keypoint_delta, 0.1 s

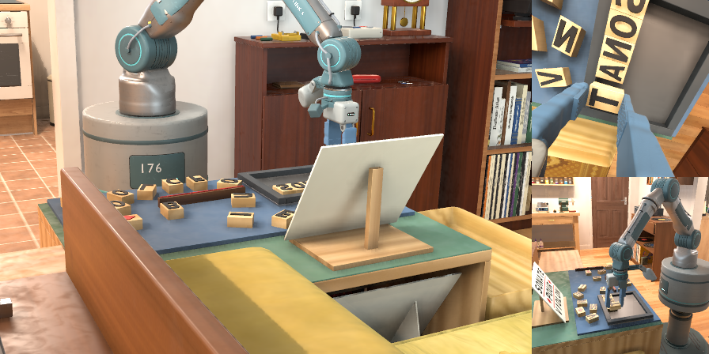R 166 440 1666, 0 100 1, -44 -1 90, 49. Base. Camera 515, 1 28 96, 100 -2 0

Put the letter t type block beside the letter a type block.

R500505500496501507503501493 B500500500
